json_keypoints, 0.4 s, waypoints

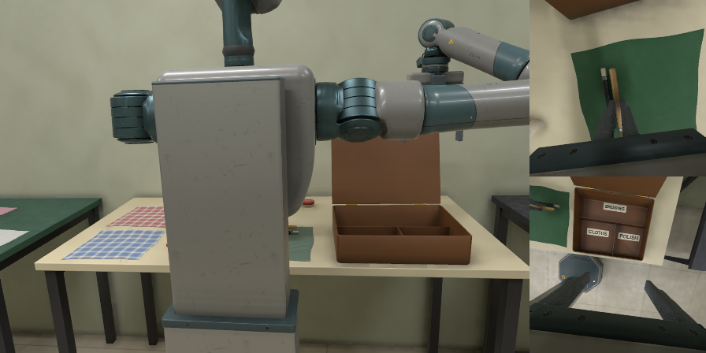R 326 -457 377, 0 0 -100, 0 -100 0, 128. L 545 0 47, 14 0 -99, -99 0 -14, 13. Base. Camera -786 -164 535, 96 14 -23, 13 -99 -4
{"right": {"points": [325.7, -456.9, 497.5, 325.5, -382.8, 377.5, 325.6, -530.8, 377.5]}, "left": {"points": [528.0, 0.4, 165.4, 528.4, 0.2, 44.3, 561.1, 0.3, 48.9]}, "base": [0.0, 0.0, 0.000]}

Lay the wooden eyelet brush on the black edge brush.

{"right": {"points": [325.5, -456.8, 497.6, 325.4, -382.7, 377.7, 325.5, -530.7, 377.6]}, "left": {"points": [526.8, -0.2, 159.7, 529.4, -0.1, 38.9, 557.7, -0.1, 42.9]}, "base": [-0.1, 0.0, 0.000]}
